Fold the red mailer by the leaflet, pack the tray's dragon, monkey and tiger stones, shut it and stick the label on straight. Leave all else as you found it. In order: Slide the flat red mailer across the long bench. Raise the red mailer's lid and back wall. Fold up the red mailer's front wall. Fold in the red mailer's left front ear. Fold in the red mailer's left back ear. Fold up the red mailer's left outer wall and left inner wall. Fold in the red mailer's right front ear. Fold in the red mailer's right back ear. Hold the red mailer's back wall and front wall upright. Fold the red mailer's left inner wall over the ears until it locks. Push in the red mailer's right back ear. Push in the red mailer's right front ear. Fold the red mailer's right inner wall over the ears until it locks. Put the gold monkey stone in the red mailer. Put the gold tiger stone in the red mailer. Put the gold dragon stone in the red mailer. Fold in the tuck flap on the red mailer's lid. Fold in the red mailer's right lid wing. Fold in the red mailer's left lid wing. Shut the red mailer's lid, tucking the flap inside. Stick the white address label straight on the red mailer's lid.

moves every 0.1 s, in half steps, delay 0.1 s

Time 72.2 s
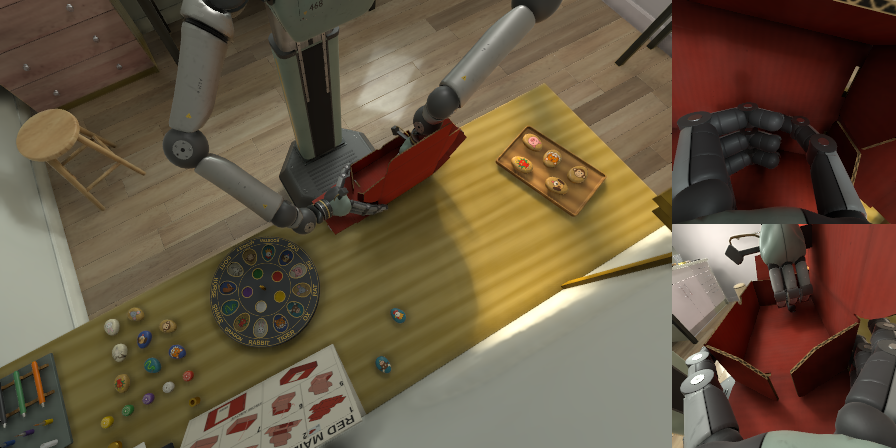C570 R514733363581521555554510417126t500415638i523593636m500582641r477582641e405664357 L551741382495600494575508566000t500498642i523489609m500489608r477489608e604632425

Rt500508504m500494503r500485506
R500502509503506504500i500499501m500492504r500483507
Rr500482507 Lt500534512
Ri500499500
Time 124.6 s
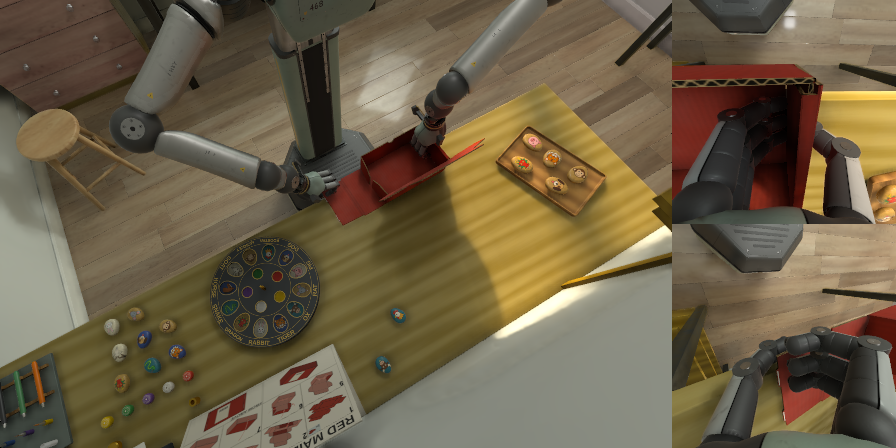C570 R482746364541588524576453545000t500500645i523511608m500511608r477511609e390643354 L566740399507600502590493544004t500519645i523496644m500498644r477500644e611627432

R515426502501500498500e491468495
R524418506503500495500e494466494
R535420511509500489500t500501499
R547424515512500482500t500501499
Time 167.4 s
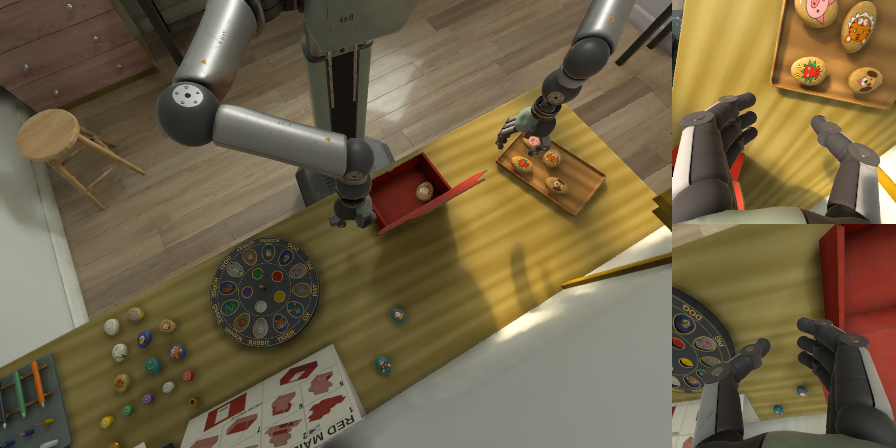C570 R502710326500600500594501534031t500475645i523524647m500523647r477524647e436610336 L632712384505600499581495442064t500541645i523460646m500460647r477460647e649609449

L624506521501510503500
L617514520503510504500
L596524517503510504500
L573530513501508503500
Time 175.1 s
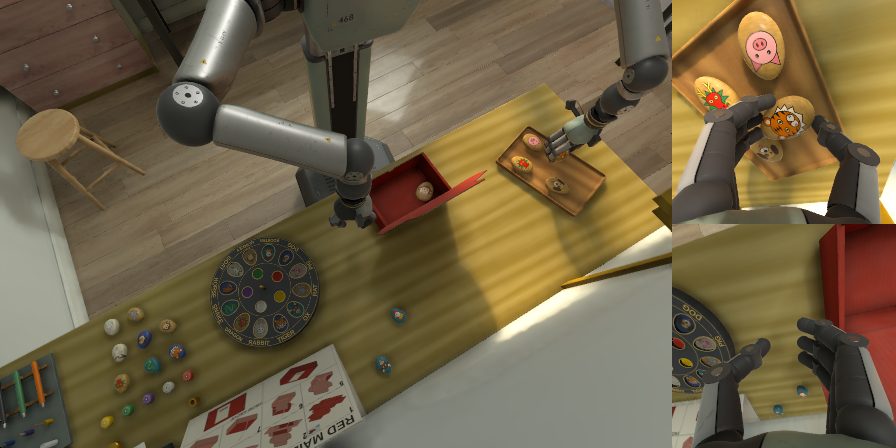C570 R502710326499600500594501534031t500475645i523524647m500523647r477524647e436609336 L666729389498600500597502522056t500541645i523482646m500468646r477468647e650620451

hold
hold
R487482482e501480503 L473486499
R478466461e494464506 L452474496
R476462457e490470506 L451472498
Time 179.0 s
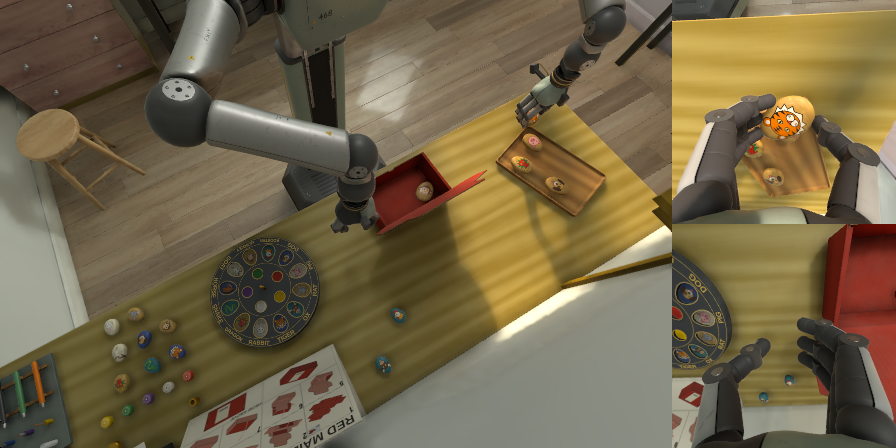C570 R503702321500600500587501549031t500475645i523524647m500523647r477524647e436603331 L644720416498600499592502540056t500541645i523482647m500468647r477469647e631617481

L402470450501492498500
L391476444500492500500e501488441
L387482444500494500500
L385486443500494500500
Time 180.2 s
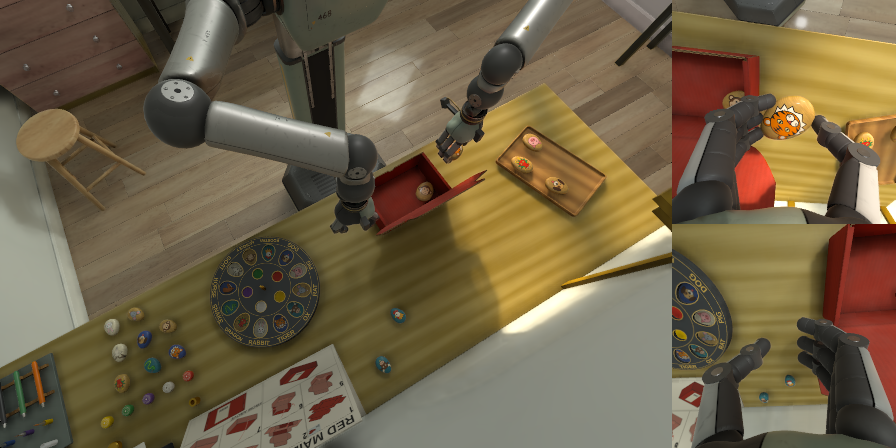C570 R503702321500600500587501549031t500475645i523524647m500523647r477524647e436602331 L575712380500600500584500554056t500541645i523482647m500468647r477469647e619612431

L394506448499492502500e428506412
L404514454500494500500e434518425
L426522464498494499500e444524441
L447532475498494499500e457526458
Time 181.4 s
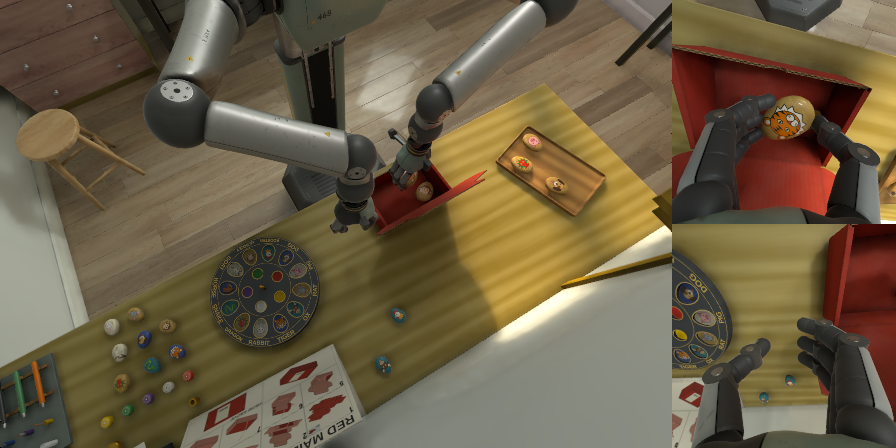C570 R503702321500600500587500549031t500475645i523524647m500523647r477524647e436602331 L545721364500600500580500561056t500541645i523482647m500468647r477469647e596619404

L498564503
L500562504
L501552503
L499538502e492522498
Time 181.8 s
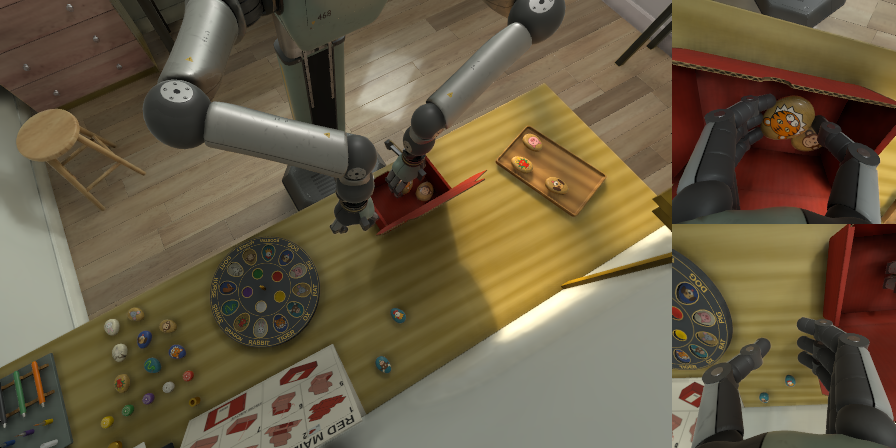C570 R503702321500600500587500549031t500475645i523524647m500523647r477524647e436602331 L544733364500600500580500561056t500541645i523482647m500468647r477469647e595626404

L499524502t500487499i500506498r500507499e491512495
L499512502t500494499i500503499m500503499r500503499
Lt500501500i500499500m500499500r500499500
hold
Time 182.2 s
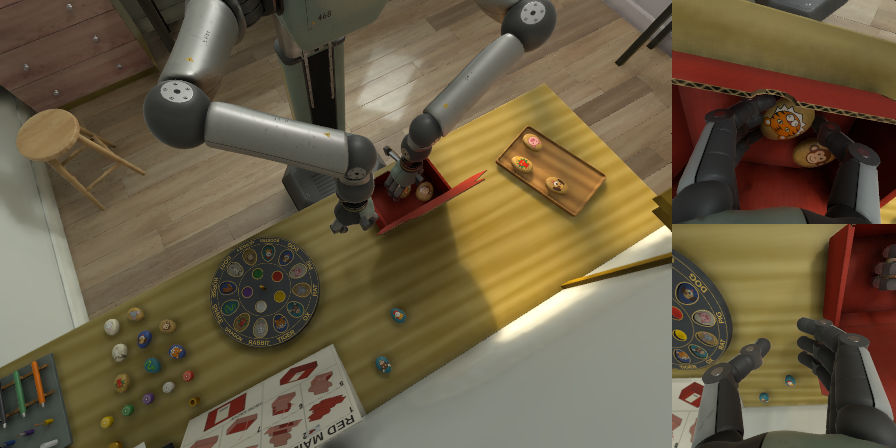C570 R502702321500600500587500549031t500475645i523524647m500523647r477524647e436603332 L544739364500600500580500561057t500542645i523482647m500468646r477468647e593629403

Li500499500m500499500r500499500
Lt500501500i500499500m500499500r500499500
Lt500502500i500497500m500498500r500497500
Lt500504500i500495500m500496500r500495500
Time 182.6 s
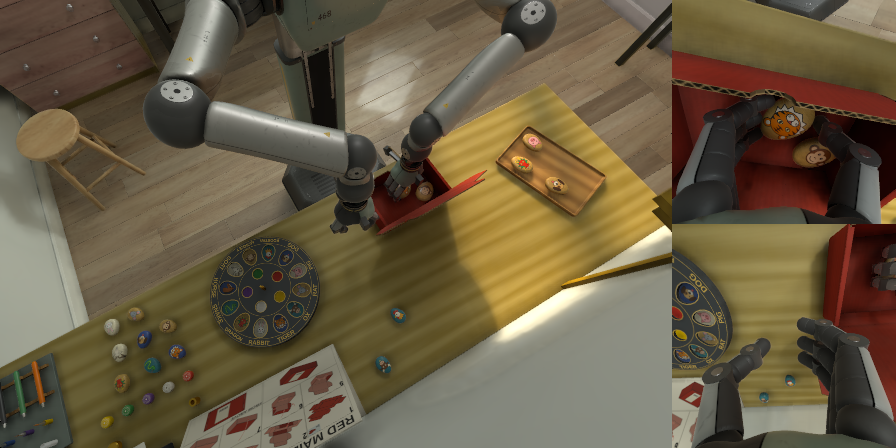C570 R503702321500600500587500549031t500475645i523524647m500523647r477524647e436603332 L544739364500600500580500561060t500543645i523481647m500466646r477467646e593629403

Li500495500m500497500r500495500
Lt500501500i500497500r500495500
Lt500499500i500499500
Lt500498500
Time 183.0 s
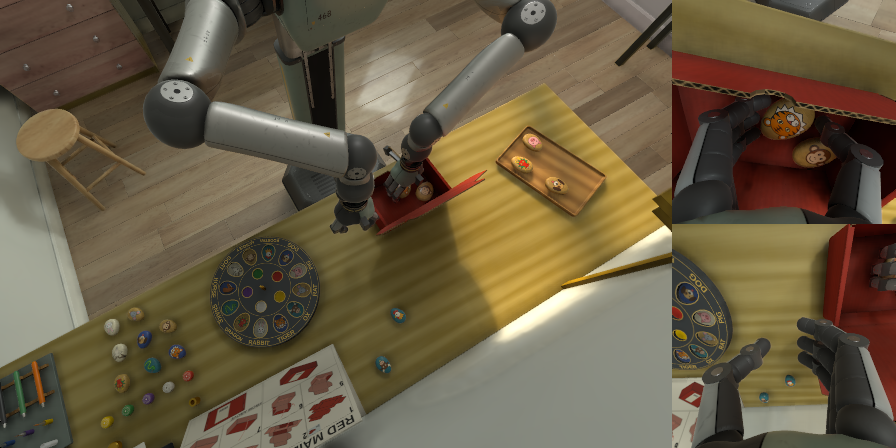C570 R503702321500600500587500549031t500475645i523524647m500523647r477524647e436603331 L544739364500600500580500561065t500546645i523476647m500464646r477463646e593629403

Lt500497500r500499501
Lt500497500
Lt500496500
L501484503i500501500
L501460503t500497500
L502436501i500499500m500498500
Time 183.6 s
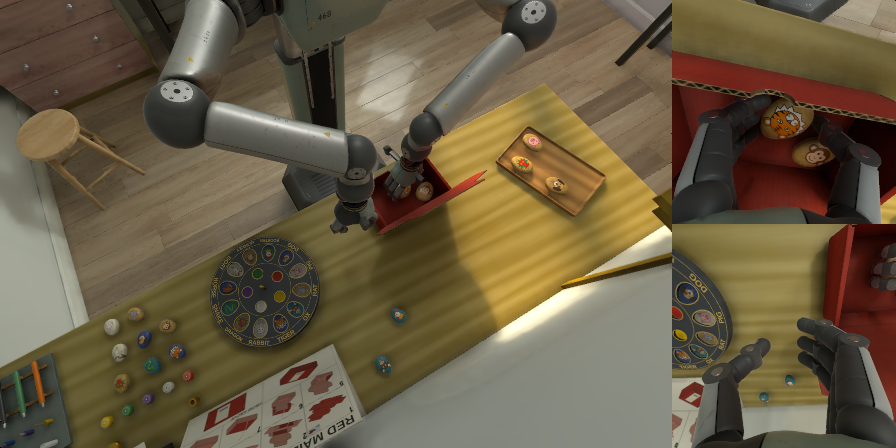C570 R503702321500600500587500549031t500475645i523524647m500523647r477524647e436603332 L544738364500600500580500561062t500543645i523476647m500463646r477462647e594628403

L501420503t500498500i500496500
L501422503i500492500r500500499
L501438503i500490500e505460503
L501464503i500489500e500472500
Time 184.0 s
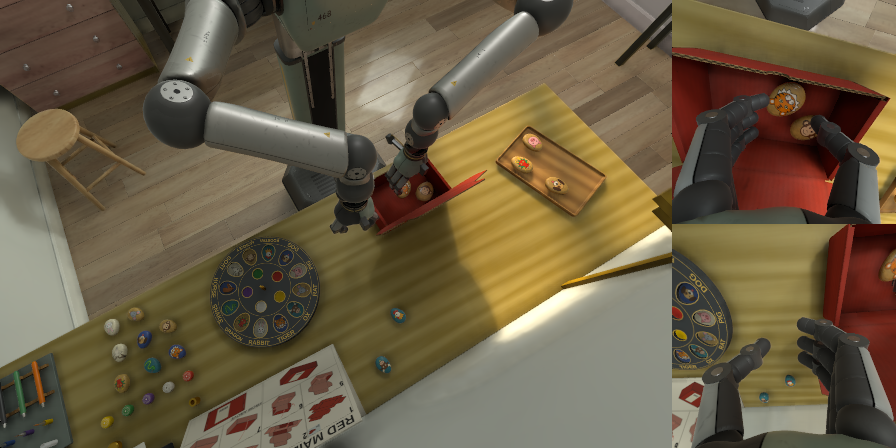C570 R503702321500600500587500549031t500475645i523524647m500523647r477524647e436603332 L544723364500600500580500561061t500541645i523473647m500462646r477462647e596620405

L502484501i500491500
hold
hold
Li500499500
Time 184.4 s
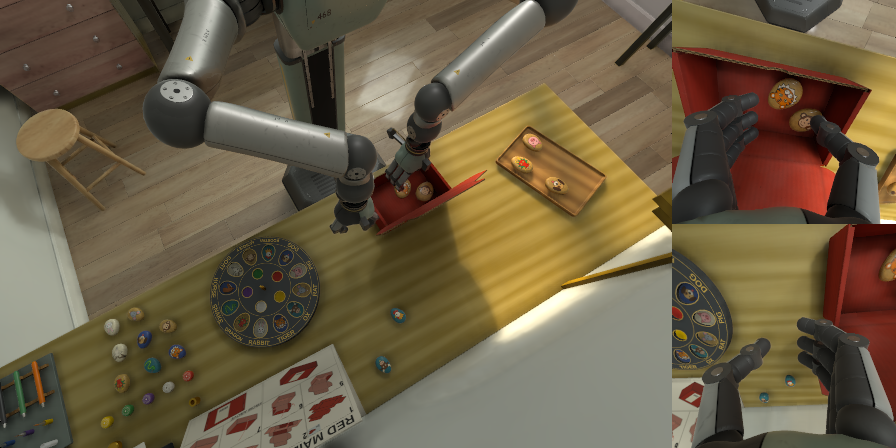C570 R502702321500600500587500549031t500475645i523524647m500523647r477524647e436602331 L545718364500600500580500561061t500540645i523463647m500462646r477462646e597616405

hold
hold
L500500504
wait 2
L528492511t500501500i500499500m500499500r500499500
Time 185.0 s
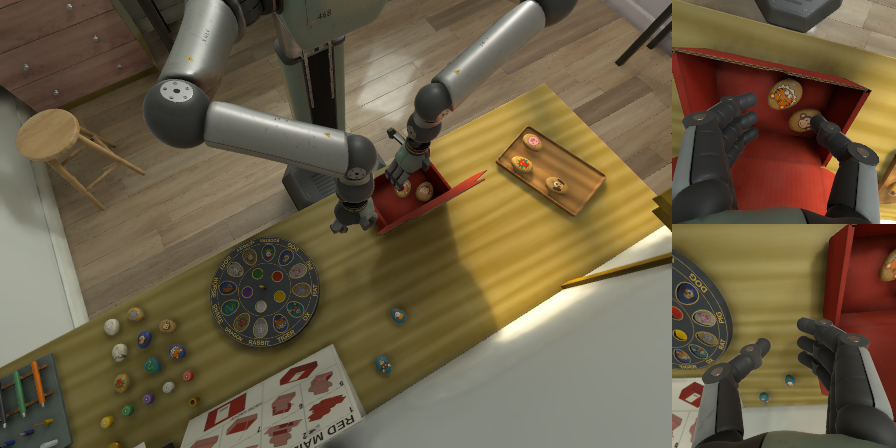C570 R503702321500600500587500549031t500475645i523524647m500523647r477524647e436602331 L545718364500600500580500561061t500540645i523462647m500462646r477461646e597616405

L557486520500498500500t500502500i500497500m500497500r500498500
L585480529500496500500
L601480536500494500500m500498500
L613484540e566484578
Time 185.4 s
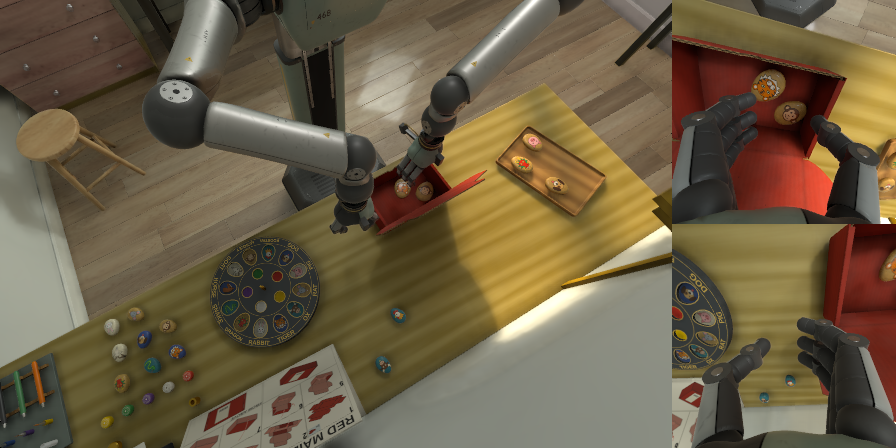C570 R502702321500600500587500549031t500475645i523524647m500523647r477524647e436602331 L555716368500600500579500562064t500541645i523460647m500460646r477460646e605614412

L619488541500496500500e560482581
L623490539500494500500e555486586
L622492536500494500500e547492584
L623494534500494500500e539496579
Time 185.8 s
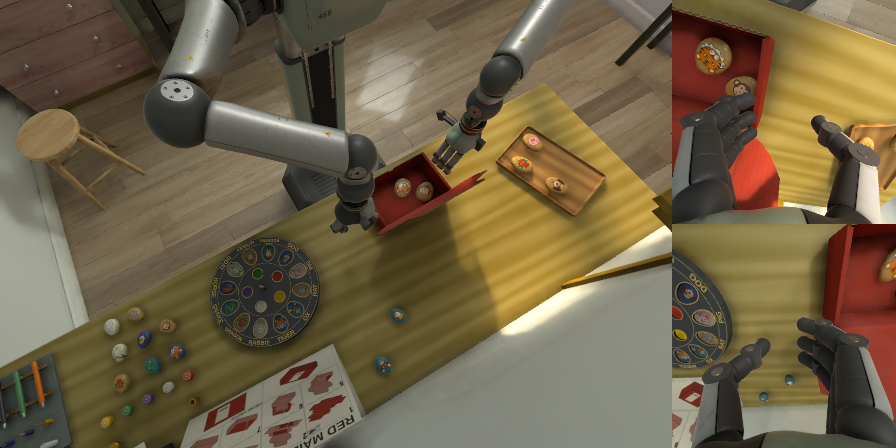C570 R503702321500600500587500549031t500475645i523524647m500523647r477524647e436602331 L581713376499600500576501565065t500542645i523459647m500459646r477460646e619610431

L624494528501494498500e527496563
L624500523501496498500e519498552
L623502518500496500500
L625504515498494499500
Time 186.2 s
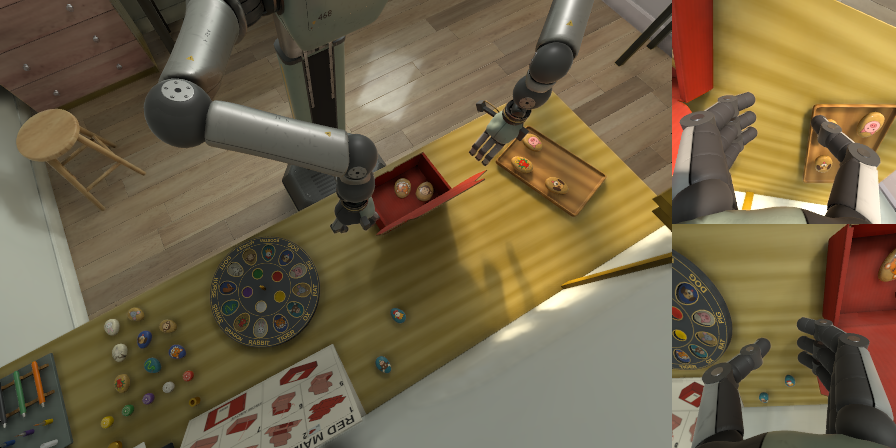C570 R503702321500600500587501549031t500475645i523524647m500523647r477524647e436603332 L608713382499600500574500568065t500542645i523459647m500459646r477460646e626609446

L618510513499494497500
L603518512501494498500
L582524509
L552526506499496497500e498510487
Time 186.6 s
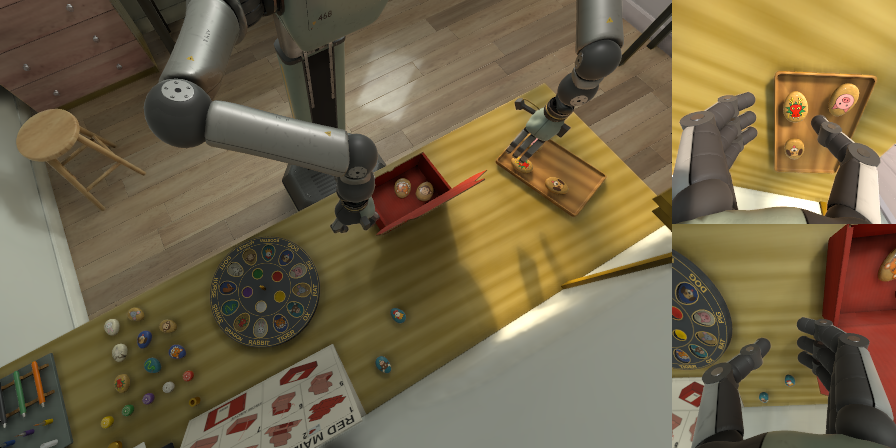C570 R503702321500600500587501549031t500475645i523524647m500523647r477524647e436603332 L635715385499600500571501571065t500542645i523459647m500459646r477460646e628612452

L528522504
L511510501
L502502501500500500500
hold
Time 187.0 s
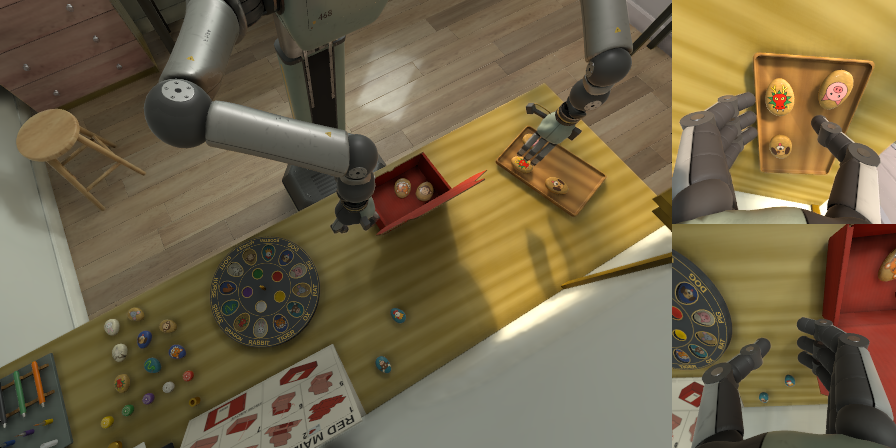C570 R503702321500600500587501549031t500475645i523524647m500523647r477524647e436602331 L643720386500600500569500572065t500542645i523459647m500459646r477460646e628613450

hold
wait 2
L496498503
L495498502
hold
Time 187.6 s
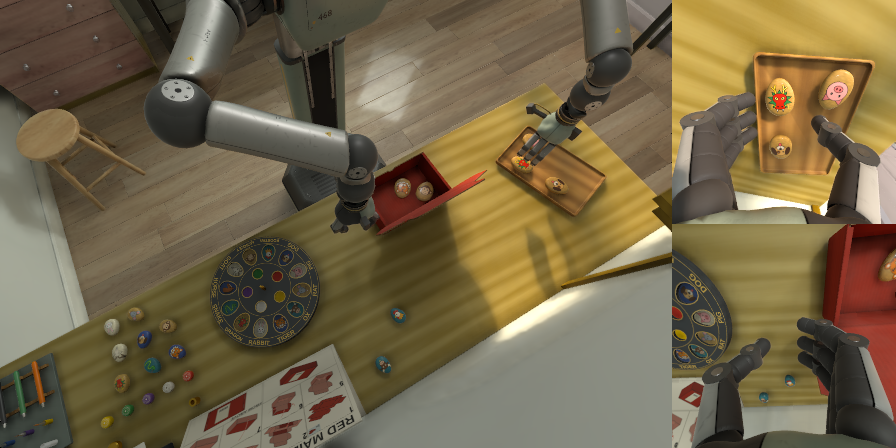C570 R503702321500600500587501549031t500475645i523524647m500523647r477524647e436602331 L643720386500600500569500572065t500542645i523459647m500459646r477460646e628613450

hold
hold
L497500501500520500500t500504500i500497500m500497500r500496500
L498504499500544500500t500506500i500495500m500495500r500494500
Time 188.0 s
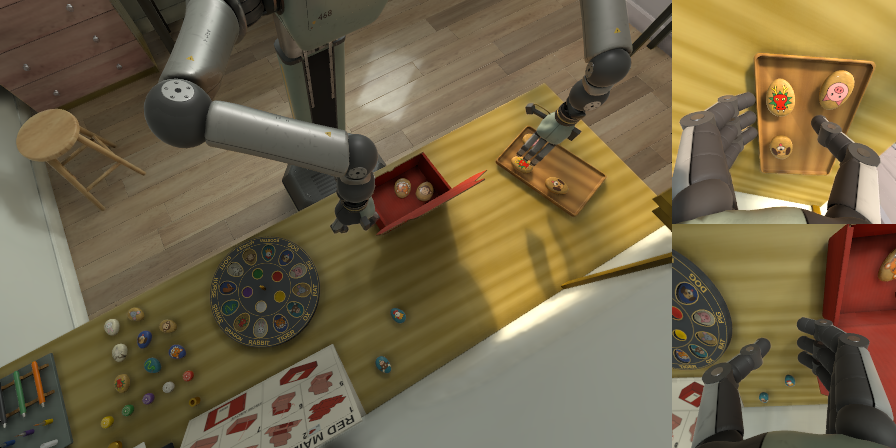C570 R503702321500600500587501549031t500475645i523524647m500523647r477524647e436602331 L642720386500600500574500568066t500542645i523459647m500459646r477459646e627613450

L498504499500558500500i500495500m500495500
L497506498500564500500e499510490
L497508498499568502500
L497508501499570502500
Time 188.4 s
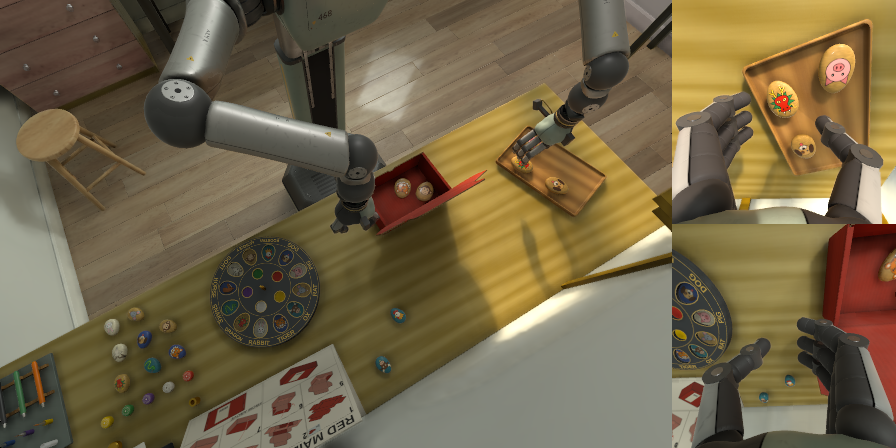C570 R503702321500600500587501549031t500475645i523524647m500523647r477524647e436603332 L642722385499600500596501527075t500547645i523454647m500454646r477454646e627614449

L498506499500570500500e498506487
L497508498500568500500
L497508498500568500500e498512487
L498506499500568500500e498508487
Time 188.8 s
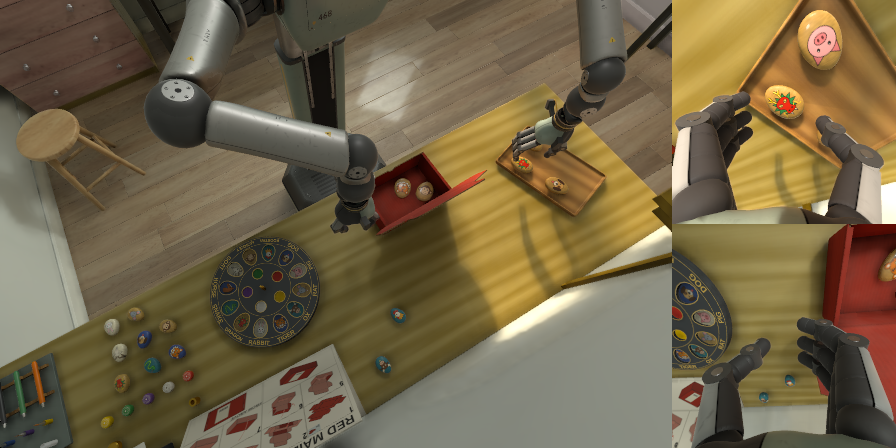C570 R503702321500600500587501549031t500475645i523524647m500523647r477524647e436602332 L642724385499600501597501475076t500547645i523454647m500454646r477454646e627615447

L497508501502568501500
L497508498499568502500e496508486
L497510498499568502500e498512487
L497512501500568500500e496512486
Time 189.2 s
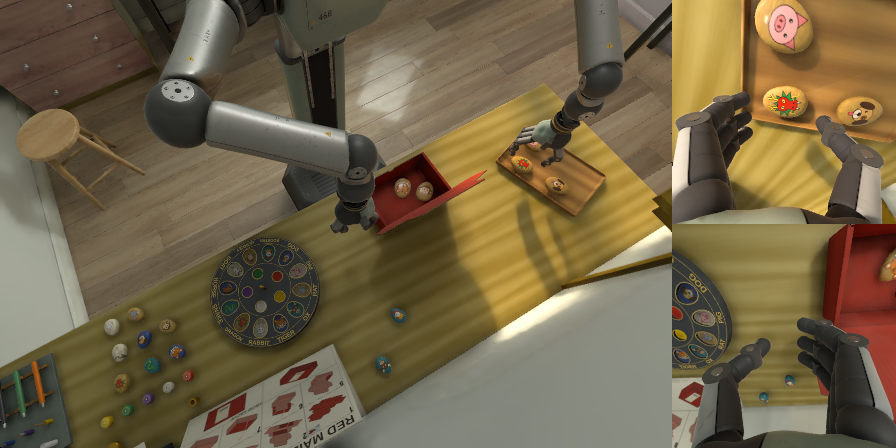C570 R503702321500600500587501549031t500475645i523524647m500523647r477524647e436603331 L642726384499600501577502436076t500547645i523454647m500454646r477454646e626616446

L498512499500570500500e494514485
L498518499500568500500
L496526500500560500500
L497532498500552500500e491526483
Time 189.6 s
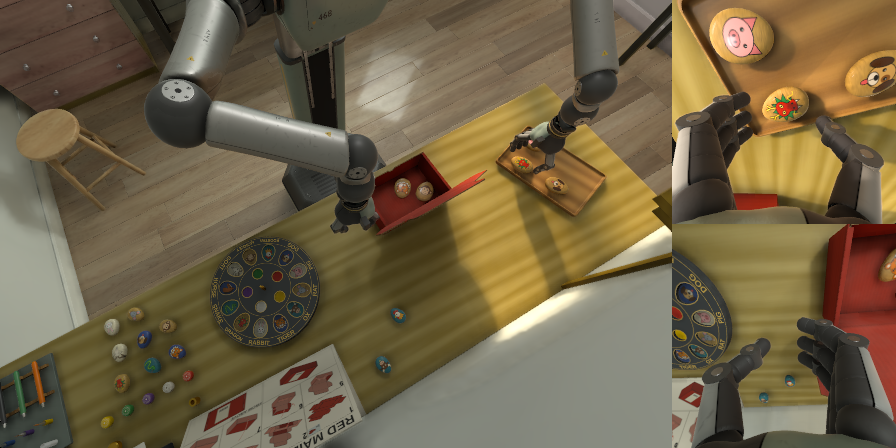C570 R503702321500600500587501549031t500475645i523524647m500523647r477524647e436603332 L642731384500600502530502405076t500547645i523454647m500454646r477454646e625619443

L497534501500530500500
L498532503
L499520502
L497508501
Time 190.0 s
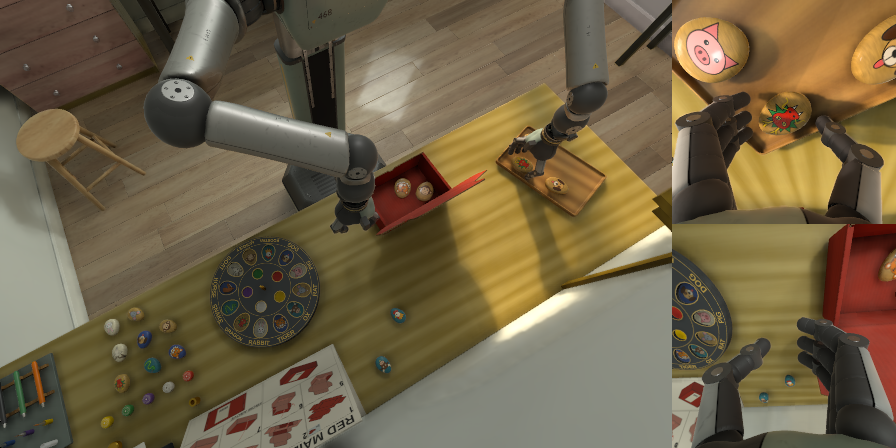C570 R503702321500600500587501549031t500475645i523524647m500523647r477524647e436602331 L642738384500600503517503402075t500547645i523454647m500454646r477454646e624624441

hold
L497500501
hold
L497500501t500501501
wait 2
Lt500496500i500503500m500504500r500504500
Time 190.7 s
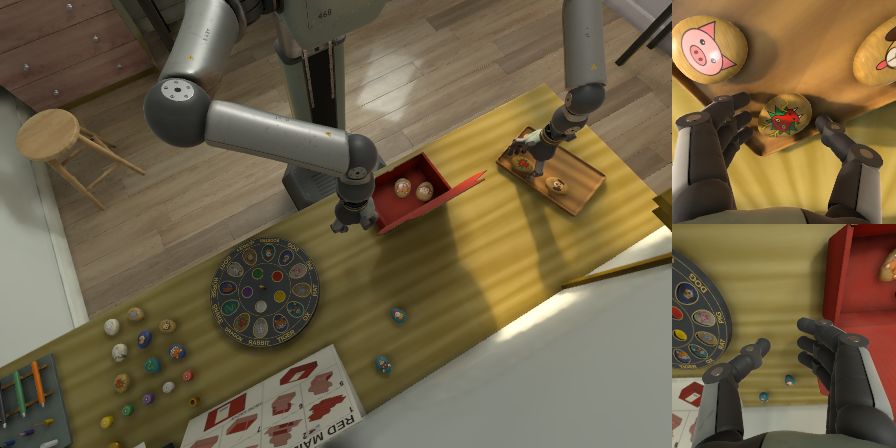C570 R503702321500600500587501549031t500475645i523524647m500523647r477524647e436602331 L642738384500600502518502402075t500547645i523454647m500454646r477454646e624624441

Li500505500m500505500r500505500
Lm500505500r500505500
Lt500495500i500505500m500505500r500505500
Lt500495500i500505500m500505500r500505500
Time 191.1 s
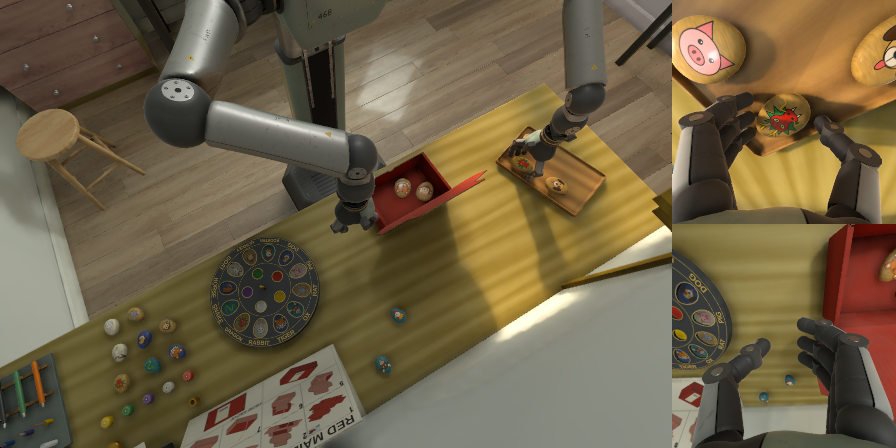C570 R503702321500600500587501549031t500475645i523524647m500523647r477524647e436602331 L642738383500600502518502402069t500545645i523458647m500459646r477459646e624624441

Li500505500m500505500r500505500
Lt500495500i500505500m500505500r500505500
Lt500495500i500505500m500505500r500505500
Lt500495500i500505500m500505500r500505500
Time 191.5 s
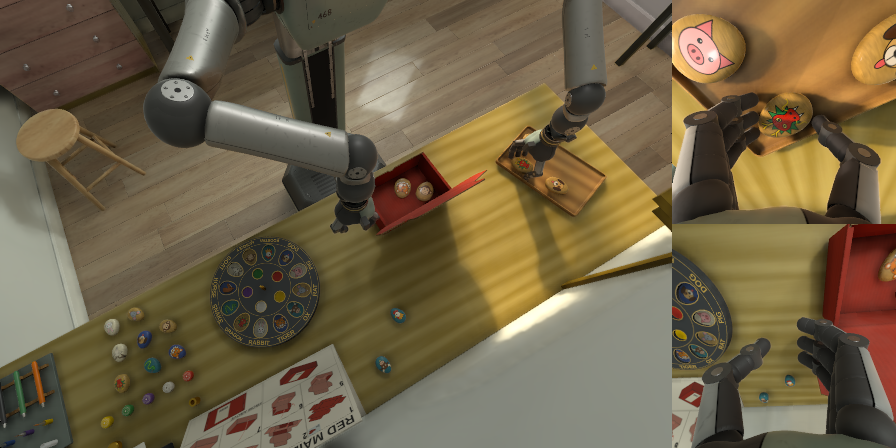C570 R503702321500600500587501549031t500475645i523524647m500523647r477524647e436602331 L642738383500600502518502402061t500542645i523464647m500464647r477465646e624624441

Lt500495500i500505500m500505500r500505500
Lt500495500i500505500m500505500r500505500
Lt500499500i500505500m500499500r500505500
Li500505500m500499500r500505500
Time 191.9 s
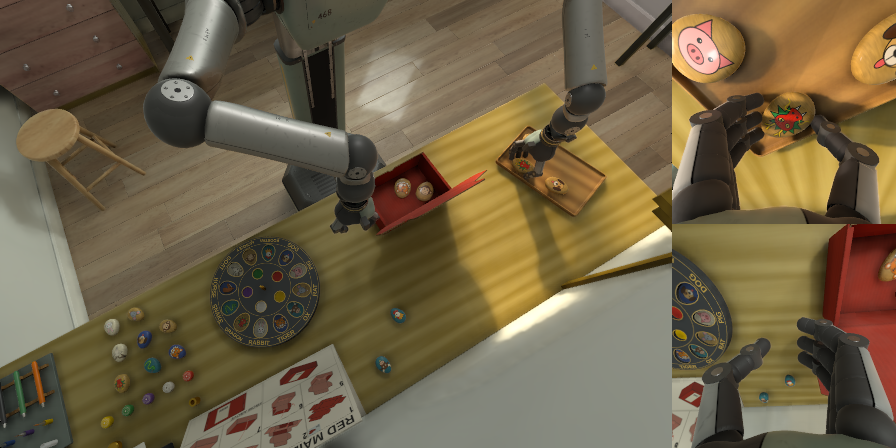C570 R503702321500600500587501549031t500475645i523524647m500523647r477524647e436602331 L642738383500600502518502402057t500541645i523470647m500467647r477470646e624624441

Li500505500r500499500
Li500505500r500499500
Li500505500
Li500505500
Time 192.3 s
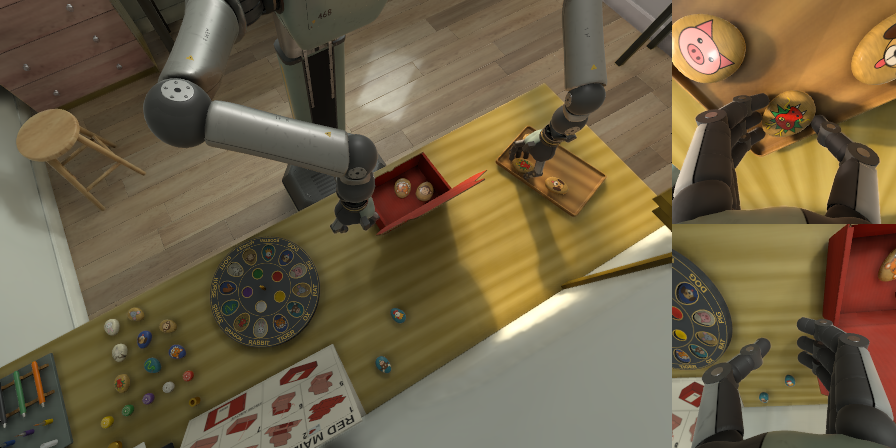C570 R503702321500600500587501549031t500475645i523524647m500523647r477524647e436602331 L642738383500600502518502402058t500542645i523475647m500466647r477470647e624624441

Li500505500
Lt500499500i500501500
Lt500494499i500502499m500503499r500503499
Lt500489499i500504498m500506499r500505499
Lt500485498i500506498m500507499r500507499
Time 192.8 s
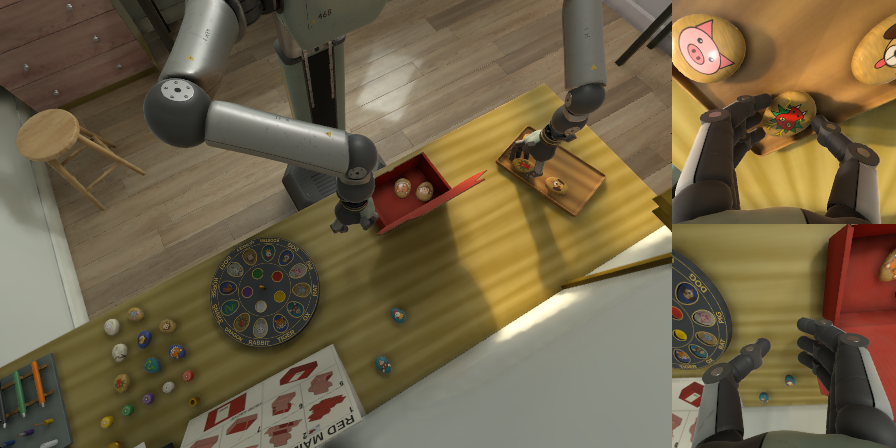C570 R503702321500600500587501549031t500475645i523524647m500523647r477524647e436602331 L642738383500600502517502402056t500541645i523478647m500467646r477471646e624624441

Li500506498
Lt500485498i500508498m500506499r500506499
Lm500507499
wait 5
L498496503
L498486503
